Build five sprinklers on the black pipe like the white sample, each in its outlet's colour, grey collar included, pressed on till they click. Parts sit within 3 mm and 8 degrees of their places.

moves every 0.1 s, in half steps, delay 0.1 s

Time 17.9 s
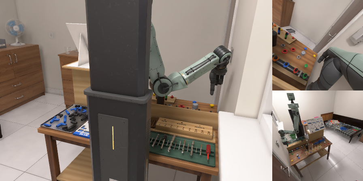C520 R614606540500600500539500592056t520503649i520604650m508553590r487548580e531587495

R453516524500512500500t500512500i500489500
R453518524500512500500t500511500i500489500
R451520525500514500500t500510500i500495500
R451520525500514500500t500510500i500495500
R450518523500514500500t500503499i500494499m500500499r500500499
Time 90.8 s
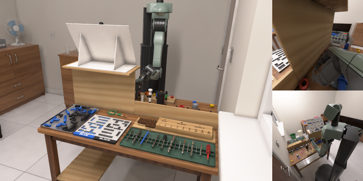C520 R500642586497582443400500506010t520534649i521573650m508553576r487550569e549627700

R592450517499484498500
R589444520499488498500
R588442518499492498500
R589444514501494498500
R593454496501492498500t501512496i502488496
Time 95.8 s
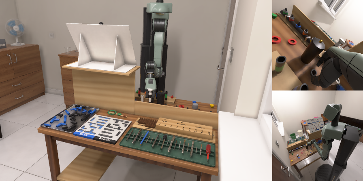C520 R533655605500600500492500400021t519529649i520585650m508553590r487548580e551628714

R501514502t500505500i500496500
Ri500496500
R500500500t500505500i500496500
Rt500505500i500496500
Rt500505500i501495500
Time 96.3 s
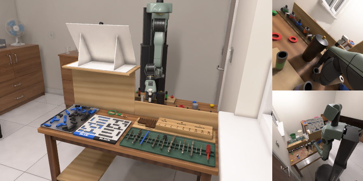C520 R533658605500600500492500400012t519535649i520580650m508553590r487548580e551628714

Rt500501500i500499500
Rt501505498i501495499m500500499r500500499
Rt501509497i501491498m500499496r500500497
R500498500t501512496i501489497r500500496
R500486500m500500496
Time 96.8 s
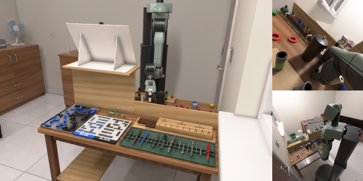C520 R533658605500600500492500400008t520538648i521578650m508552588r487548578e551628714

R500466500i502488497m500500496r500500496
R502440499m500500496
R502418499m500500496r500500497
R505402496m500500496r500501497
R513396494
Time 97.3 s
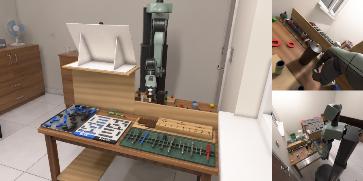C520 R533645605500600499492499400008t520538648i521578650m508552582r487548573e550628710

R529402483502502499500m500500496r500501497
R543414469502504499500
R558434450m500501497r500501498
R569456436
R573478429502498499500
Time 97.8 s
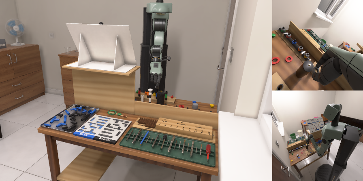C520 R543621598500600500490500400008t520538648i521578650m508553577r487550569e549624690

R575492427m500501499r500502499
R575508428
R576522430498498499500
R574530433
R575536435
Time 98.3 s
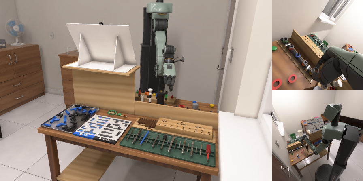C520 R563620579500600501491501400009t520538648i521578650m508554575r487552568e556618674

R573544435498498501500
R570548438
R562546447
R550544457
R532538472
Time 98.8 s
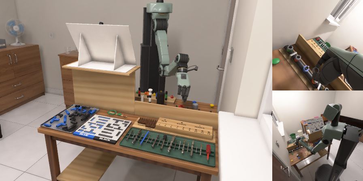C520 R583632561499600502492502400009t520538648i521578650m508554575r487552568e565612666

R515530485
R503518495
hold
hold
hold
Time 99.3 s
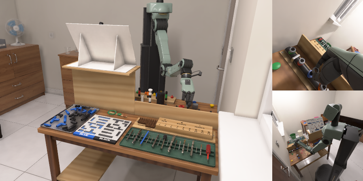C520 R588638557499600501492501400009t520538648i521578650m508554575r487552568e566611665

R499508502496500499500
R499518504492500500500
R499522504
R501524502
R502522499
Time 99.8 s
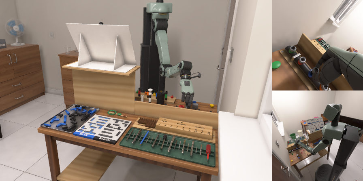C520 R588642558499600497492497400009t520538648i521578650m508554575r487552568e566614669

R500520500
R500516500
R500514500t502511498
hold
hold
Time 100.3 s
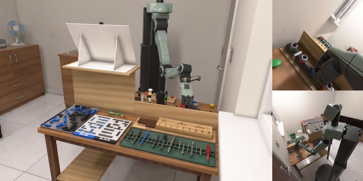C520 R588646558499600497492497400009t519538648i521578650m508554575r487552568e565614670

R501502502
hold
Rt502508498i501491498
R500500500t500502499i500497499
R500498500t500499500i500500499
Ri500501500
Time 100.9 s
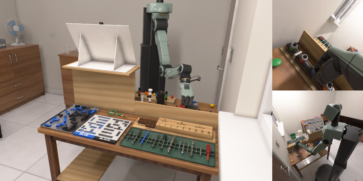C520 R588646558499600497492497400010t520538649i520579650m508554575r487552568e565614670

Rt500499500
Rt500499500i500501500
R500498500t500497500i500502500
R500484500t500493500i499505500m500499504r500498503
R499468502m500498508r500499506
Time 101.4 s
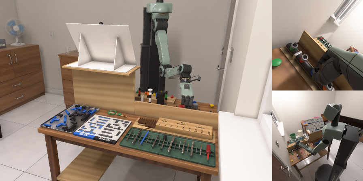C520 R588646558499600497492497400014t519535649i520582650m508554575r487552568e565614670

R490454515500498500500i500502500m500499510r500499506
R478448531500496500500i500499500m500499508r500499507
R462458555502496499500i500498500m500500503r500499506
R449472575502494499500m499500503r500498505
R443480585502492499500m499500503
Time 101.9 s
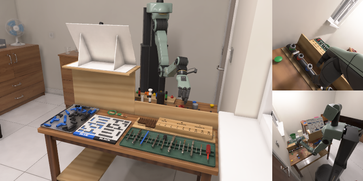C520 R581634567500600497495497400019t519530649i520584650m508552586r487549578e563616673

R443482585502492499500
R443482585504492501500m500501502
R441482586504490501500
R441482586504488501500
R441484586504488501500
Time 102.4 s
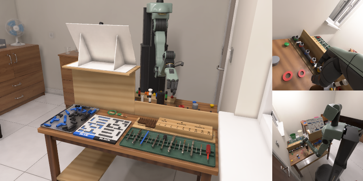C520 R564628593500600497505497400020t519529649i520584650m508552589r487548579e554625692

R443484585504488501500
R443484585504490501500
R441490586502490501500
R443504585502492499500
R455526569504494499500
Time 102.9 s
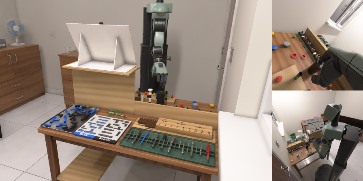C520 R550625614500600498514498401020t519529649i520584650m508553589r487548579e551627704

R468542549504494501500
R482542526502494501500
R492532509
R498518501
R500506500
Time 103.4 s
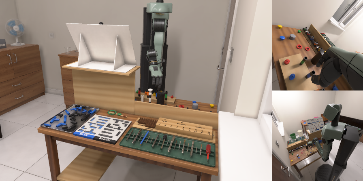C520 R544634623500600500518500402020t519529649i520584650m508553589r487548579e552628718

hold
hold
R501520502t500504500i500495500
R501540502t500505500i501494500
R501542502t500505500i501494500
R500534500t500505500i501494500
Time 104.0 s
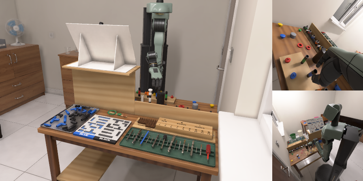C520 R544640624500600500518500402014t519533649i520579650m508553590r487548579e553628723

R500520500t500504500i500494500
Rt500504500i500494500
R500500500t500504500i501494500
Rt500505500i501494500
Rt500502499i501497499
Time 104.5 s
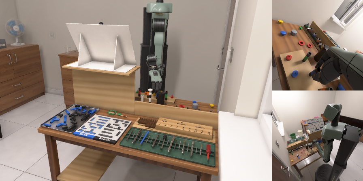C520 R544644624500600500518500402005t520538649i521572651m508553590r487548579e554628725

Rt501507498i501493497m500500498r500500498
Rt501511496i502488495m500499496r500500496
Rt501513496
R500498500i501488496m500500496r500500496
R500490500m500500496r500500497
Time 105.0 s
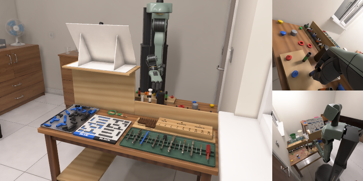C520 R544644624500600500518500402002t520539648i522570650m508552586r487548576e554628725

R500478500i502488496m500500496r500500497
R500470500m500500496r500501497
R501462498
R507444490m500500496r500501497
R514428477
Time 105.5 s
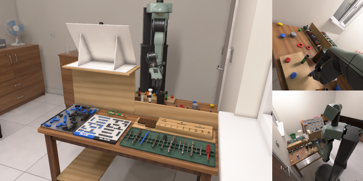C520 R544637624500600500518500402002t519540648i522570650m508553581r487549571e553629721

R527430457m500500497r500501497
R540440436t502512496m500501498
R551458423
R555476418t502512497m500501498r500502499
R557492415
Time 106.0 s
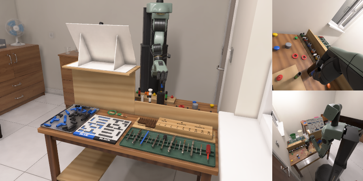C520 R553620610500600500518500402003t519540648i522570650m508553577r487550568e550626697

R556502413
R556510413
R557514415
R557516415
R554516414
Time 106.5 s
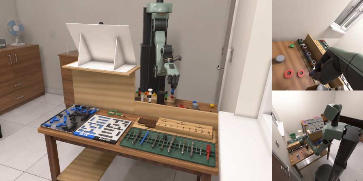C520 R570621584500600501518501402003t520540648i522570650m508554575r487552567e556618676

R555516416
R555516416
R549516424
R540516436
R526520459
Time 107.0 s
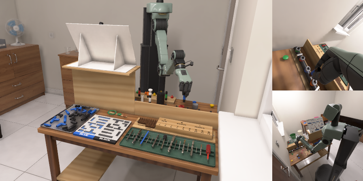C520 R585625561500600501518501402003t520540648i522570650m508554575r487552567e563610662

R513520480
R502514493
hold
R498504501498500501500
R500502500t503512496
